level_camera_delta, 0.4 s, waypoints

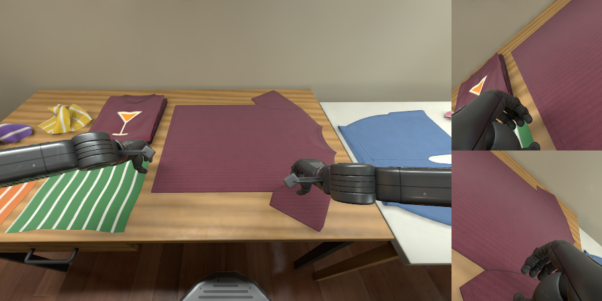R 218 493 282, 0 100 0, 0 0 100, 32, tips 16 27 123, 21 72 125, 4 75 125, -12 77 122, -28 80 109. L -262 494 356, 0 100 0, 0 0 -100, 31, tips 16 -27 123, 21 -72 125, 4 -75 125, -12 -77 122, -28 -80 109. Base. Head 0 46. Camera 1373, 0 76 65, 100 0 0

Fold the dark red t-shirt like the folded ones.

R561526436500501500513t500490501i500505500m500502501r500500500l500499500 L536526480500501500513t500510501i500495500m500498501r500500500l500500500 B500500500
